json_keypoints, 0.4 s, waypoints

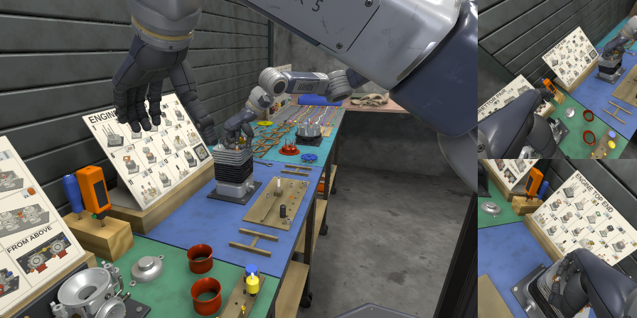R 576 4 164, 0 0 -100, 94 35 0, 5, tips 18 32 106, 18 60 108, 7 45 65, -10 42 58, -22 41 52. L 461 438 356, -6 -17 -98, -94 34 0, 96, tips 15 23 117, 21 -117 118, 4 -117 119, -13 -117 115, -28 -115 94. Base. Camera 231 735 457, 39 -84 -37, -91 -41 -4
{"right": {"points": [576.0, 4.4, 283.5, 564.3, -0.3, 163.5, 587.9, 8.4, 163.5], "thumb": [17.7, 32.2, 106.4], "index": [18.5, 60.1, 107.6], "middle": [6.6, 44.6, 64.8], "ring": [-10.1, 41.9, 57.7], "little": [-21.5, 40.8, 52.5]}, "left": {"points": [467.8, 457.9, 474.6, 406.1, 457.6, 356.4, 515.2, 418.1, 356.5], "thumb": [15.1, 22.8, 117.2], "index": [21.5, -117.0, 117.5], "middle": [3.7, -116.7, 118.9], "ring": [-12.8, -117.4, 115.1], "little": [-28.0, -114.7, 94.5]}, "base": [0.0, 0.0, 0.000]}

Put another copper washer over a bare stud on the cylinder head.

{"right": {"points": [576.4, 4.4, 283.9, 562.7, -1.1, 164.0, 590.1, 9.0, 163.9], "thumb": [17.4, 28.5, 106.7], "index": [18.2, 63.0, 107.8], "ring": [-10.5, 41.3, 58.2], "little": [-21.1, 40.8, 52.5]}, "left": {"points": [467.9, 457.7, 474.6, 406.2, 457.5, 356.5, 515.2, 417.9, 356.5], "thumb": [15.1, 23.0, 117.1], "index": [21.5, -116.9, 117.6], "middle": [3.1, -117.3, 118.5], "ring": [-12.7, -117.5, 115.0], "little": [-28.1, -115.4, 93.9]}, "base": [-0.1, 0.1, 0.000]}
